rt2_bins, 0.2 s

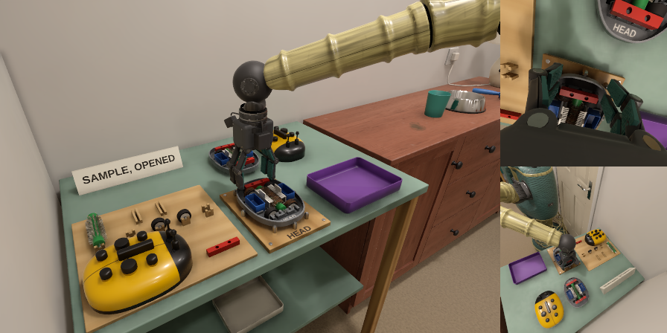R 797 -276 854, 0 1 -100, -22 -98 -1, 78. Camera 336 172 1244, 63 -60 -49, -69 -72 -1

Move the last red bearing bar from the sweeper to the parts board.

0 128 128 128 128 128 128 128
